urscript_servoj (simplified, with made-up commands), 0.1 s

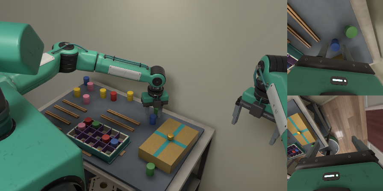R joints 102 46 -86 86 -83 103 -139, 646 -302 315, 0 0 -100, 0 -100 0, 110. L joints 86 23 -100 69 90 -78 -76, 715 142 61, 0 0 -100, 85 -53 0, 46. Torso joints 621. Base. Camera -39 -472 858, 61 55 -58, 70 -72 5
right: servoj([1.7718, 0.8006, -1.4978, 1.4997, -1.4465, 1.7952, -2.4234])
right: rq_move(0)
left: servoj([1.4968, 0.4039, -1.7416, 1.2049, 1.5713, -1.3586, -1.3220])
left: rq_move(148)
set_torso([0.621])
set_base([0.000, 0.000, 0.0000])

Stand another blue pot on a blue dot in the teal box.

left: rq_move(199)
set_base([0.000, 0.000, 0.0004])
